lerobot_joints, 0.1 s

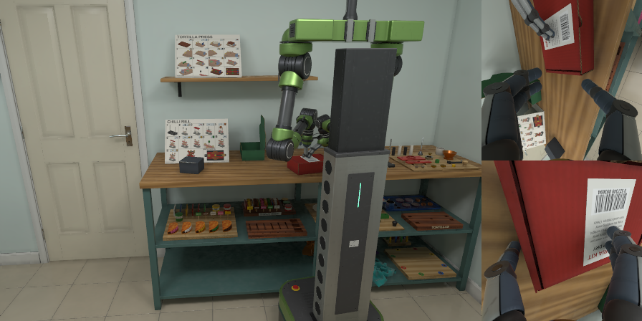R joints -15 4 99 -18 -104 -88, 463 -96 935, -8 38 -92, -14 91 39, 126, tips 0 -73 146, 12 73 146, -12 74 146. L joints -44 -25 139 -2 -110 32, 328 59 1044, 68 -14 -72, -70 14 -70, 60, tips 0 39 145, 12 -38 147, -12 -38 146. Torso joints 762. Base. Camera -1372 763 1542, 94 -19 -30, -20 -98 -1
{"right_j1.pos": -15.0, "right_j2.pos": 3.5, "right_j3.pos": 98.9, "right_j4.pos": -17.6, "right_j5.pos": -104.5, "right_j6.pos": -88.2, "right_grip.pos": 100, "right_thumb_x.pos": 0.0, "right_thumb_y.pos": -73.1, "right_thumb_z.pos": 145.9, "right_index_x.pos": 11.5, "right_index_y.pos": 73.4, "right_index_z.pos": 146.2, "right_middle_x.pos": -11.5, "right_middle_y.pos": 74.5, "right_middle_z.pos": 145.7, "left_j1.pos": -44.1, "left_j2.pos": -25.3, "left_j3.pos": 139.3, "left_j4.pos": -2.2, "left_j5.pos": -110.4, "left_j6.pos": 31.8, "left_grip.pos": 48, "left_thumb_x.pos": 0.0, "left_thumb_y.pos": 39.3, "left_thumb_z.pos": 145.2, "left_index_x.pos": 11.5, "left_index_y.pos": -37.6, "left_index_z.pos": 146.6, "left_middle_x.pos": -11.5, "left_middle_y.pos": -38.0, "left_middle_z.pos": 146.2, "t1.pos": 762.1, "forward.pos": 0.0, "left.pos": 0.0, "turn_left.pos": 0.0}

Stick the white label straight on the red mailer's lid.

{"right_j1.pos": -15.7, "right_j2.pos": 1.9, "right_j3.pos": 104.6, "right_j4.pos": -18.7, "right_j5.pos": -108.6, "right_j6.pos": -89.2, "right_grip.pos": 100, "right_thumb_x.pos": 0.0, "right_thumb_y.pos": -73.1, "right_thumb_z.pos": 145.9, "right_index_x.pos": 11.5, "right_index_y.pos": 71.5, "right_index_z.pos": 146.6, "right_middle_x.pos": -11.5, "right_middle_y.pos": 72.4, "right_middle_z.pos": 146.7, "left_j1.pos": -44.2, "left_j2.pos": -25.3, "left_j3.pos": 139.3, "left_j4.pos": -2.2, "left_j5.pos": -110.5, "left_j6.pos": 31.9, "left_grip.pos": 48, "left_thumb_x.pos": 0.0, "left_thumb_y.pos": 39.5, "left_thumb_z.pos": 145.2, "left_index_x.pos": 11.5, "left_index_y.pos": -37.7, "left_index_z.pos": 146.4, "left_middle_x.pos": -11.5, "left_middle_y.pos": -38.3, "left_middle_z.pos": 146.3, "t1.pos": 762.0, "forward.pos": 0.0, "left.pos": 0.1, "turn_left.pos": 0.0}
